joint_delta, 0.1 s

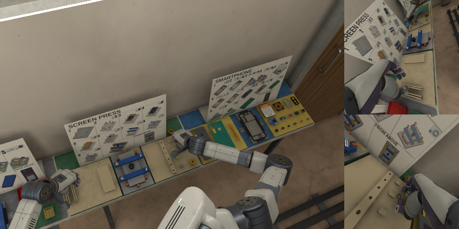R joints 34 51 -61 104 22 -54 55, 537 -237 15, 3 0 -100, 100 8 3, 9, tips 18 30 107, 18 64 108, 7 43 74, -10 40 66, -21 39 60. L joints 26 63 -37 110 80 -57 -25, 479 265 119, 0 0 -100, -57 82 0, 26, tips 15 -26 124, 24 -68 125, 7 -67 125, -10 -41 66, -21 -39 59. Torso joints 814. Base. Camera -12 158 1404, 44 -27 -86, -40 -91 8

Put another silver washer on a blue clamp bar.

R495498500494495509503499t500500500i500500500m500500499r500500500l500500500 L500500500500500500500499t500500500m500500500r500500500l500500500 B500500500
